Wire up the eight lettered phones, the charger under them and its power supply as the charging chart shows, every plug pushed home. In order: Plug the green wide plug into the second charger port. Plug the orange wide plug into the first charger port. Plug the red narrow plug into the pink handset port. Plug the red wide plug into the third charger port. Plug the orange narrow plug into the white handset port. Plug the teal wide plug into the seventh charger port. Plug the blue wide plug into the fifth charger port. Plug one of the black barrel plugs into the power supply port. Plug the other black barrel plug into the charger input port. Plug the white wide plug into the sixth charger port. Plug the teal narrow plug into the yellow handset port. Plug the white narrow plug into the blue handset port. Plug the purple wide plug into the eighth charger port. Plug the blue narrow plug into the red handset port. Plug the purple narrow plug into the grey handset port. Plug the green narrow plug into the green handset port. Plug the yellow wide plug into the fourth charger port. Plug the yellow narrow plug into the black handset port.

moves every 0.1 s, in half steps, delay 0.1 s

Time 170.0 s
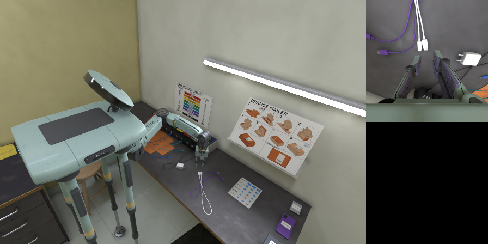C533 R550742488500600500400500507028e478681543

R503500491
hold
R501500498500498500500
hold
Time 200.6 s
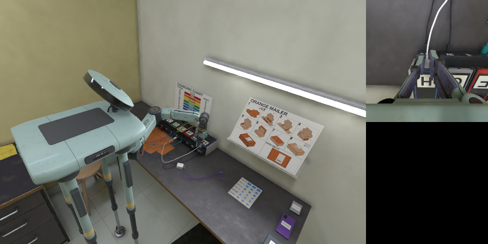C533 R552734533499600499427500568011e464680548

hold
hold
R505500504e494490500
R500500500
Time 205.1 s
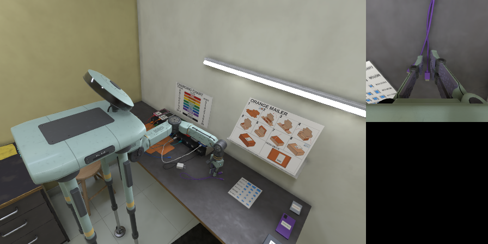C533 R576753480500600499457500590016e500689529

R500518500
R501510498
hold
R500506500
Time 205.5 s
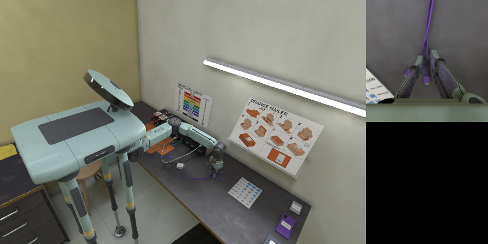C533 R576756480500600500457500590015e500690529

R500506500500498500485
hold
R500506500500500500500
hold
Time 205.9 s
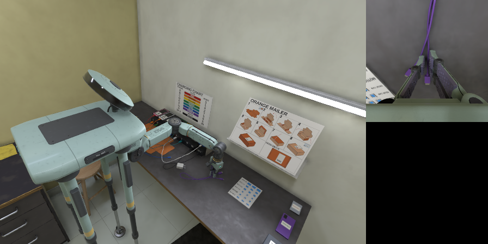C533 R576757479500600500456500590003e500690529

hold
hold
hold
hold
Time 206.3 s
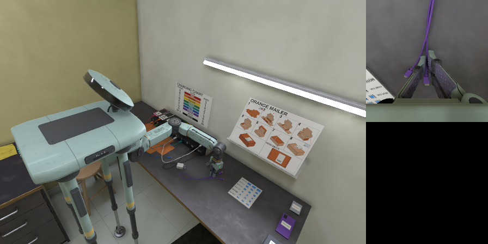C533 R576757480500600500456500590002e500690529

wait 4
R499502502
hold
hold
R499488502
R497476503500498500500
R484470503500488500500e488478509
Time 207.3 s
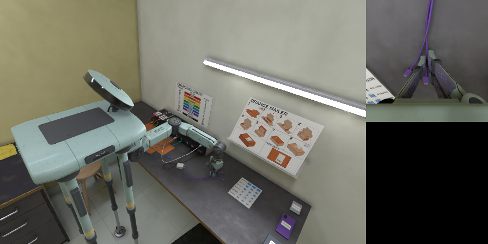C533 R576754480500600500456500590002e500689529

R466474505500476500500e479476516
R443486509500458500500e459482532
R427496514499446502500e450490537
R426502516499446502500e446492538
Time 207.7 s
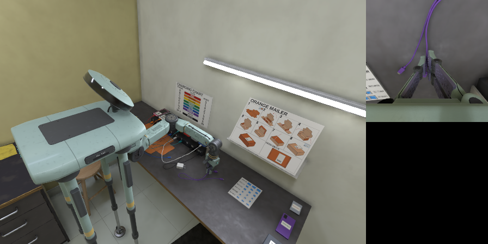C533 R564751482501600500432500573002e491685535

R434506512499452502500e453492530
R457520508499468502500
R477530504499482502500
R491528501
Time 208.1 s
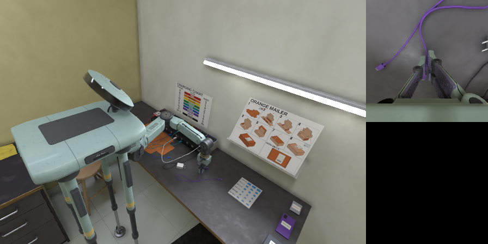C533 R554755484500600500416500554002e484686540

R498518499500498500525
R500508500
hold
hold
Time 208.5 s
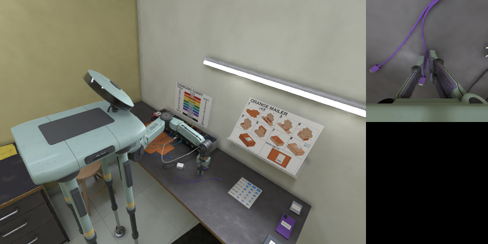C533 R554757484500600500415500553015e484687540

hold
hold
hold
R499492502
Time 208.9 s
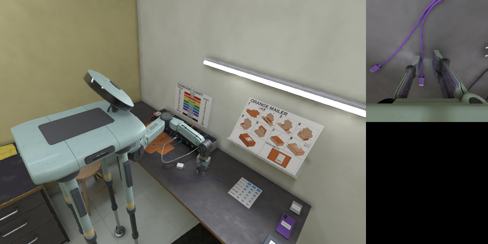C533 R554757484500600500415500553027e484687540

R501478504
R508458514
R518448526500502500500
R530456547e496476499
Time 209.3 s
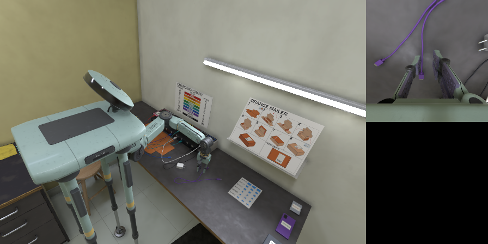C533 R556749487500600500415500553028e483684541

R539468561e498486499
R534480557e501490498
R524488539
R518492526
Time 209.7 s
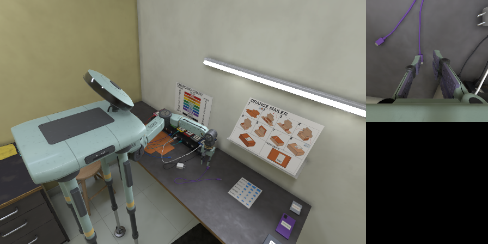C533 R563744498500600500415500553028e483681540

R512494515
R505498508
R502498505
hold
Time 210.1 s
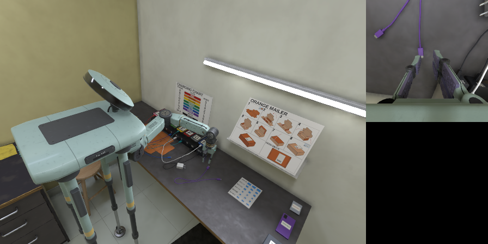C533 R565743501500600500415500553028e483681540

R502500501
hold
R500500500500502500500
hold
hold
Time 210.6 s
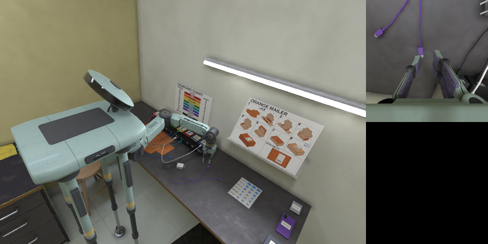C533 R565743501500600500416500554028e483681540

R503512491500496500500
R507524481500494500500
R507536475500492500500
R507544475500492500500
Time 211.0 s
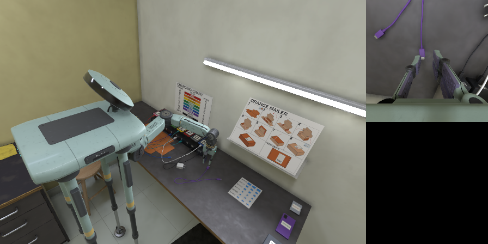C533 R566746498500600500414500552028e486684539

R507544481500494500500
R504536489e508512496
R501528496
R501520498
